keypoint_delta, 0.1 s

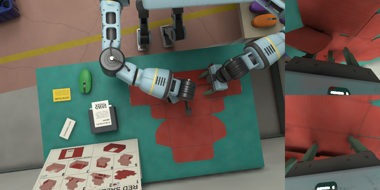R 185 1054 68, 1 100 -2, -88 0 -48, 99. L 304 1030 116, -38 90 -21, 17 -15 -97, 74. Base. Camera 1869, 1 100 7, 100 -1 0

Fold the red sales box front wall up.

R499523499501500507494500501 L502509493502495495502501484
